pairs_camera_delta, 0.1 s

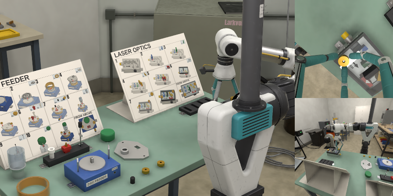R 288 52 1921, -1 91 42, 55 -35 76, 29, tips 0 -21 199, 18 10 200, -18 12 200. Base. Camera 946, 1 -91 -42

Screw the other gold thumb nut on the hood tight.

position x=+0 y=+0 z=+0 rotation rx=+0.0 ry=-32.3 rz=-14.8 grip=+3 thumb thumb_x=+0 thumb_y=-1 thumb_z=+0 index index_x=+1 index_y=+0 index_z=+0 middle middle_x=-2 middle_y=+1 middle_z=+0 | base forward=+0 left=+0 turn_left=+0.0
